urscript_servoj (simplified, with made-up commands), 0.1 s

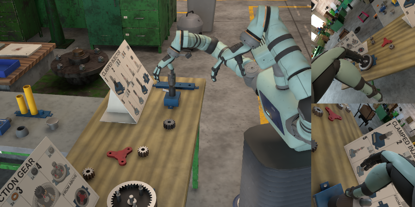R joints 84 91 -32 110 119 -99 64, 554 -302 158, 0 1 -100, 98 17 0, 60, tips 17 0 104, 18 72 106, 4 73 105. L joints 161 73 -74 94 163 -142 114, 425 172 393, 0 0 -100, -100 0 0, 81, tips 13 10 103, 18 -89 104, 3 -90 105. Torso joints 103. Base. Camera 780 1051 880, -11 -84 -53, -99 16 -5
right: servoj([1.4693, 1.5861, -0.5631, 1.9168, 2.0685, -1.7243, 1.1186])
right: rq_move(66)
right: set_thumb([0.017, 0.000, 0.104])
right: set_index([0.018, 0.072, 0.106])
right: set_middle([0.004, 0.073, 0.105])
left: servoj([2.8030, 1.2755, -1.2888, 1.6404, 2.8451, -2.4751, 1.9941])
left: rq_move(0)
left: set_thumb([0.013, 0.010, 0.103])
left: set_index([0.018, -0.089, 0.104])
left: set_middle([0.003, -0.090, 0.105])
set_torso([0.103])
set_base([0.000, 0.000, 0.0000])

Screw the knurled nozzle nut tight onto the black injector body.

right: servoj([1.4658, 1.5581, -0.5631, 1.8438, 2.0500, -1.7228, 1.0587])
right: rq_move(88)
right: set_thumb([0.015, 0.008, 0.104])
right: set_index([0.018, 0.073, 0.106])
left: servoj([2.8075, 1.2753, -1.2907, 1.6417, 2.8485, -2.4763, 1.9971])
set_base([0.000, 0.000, 0.0001])
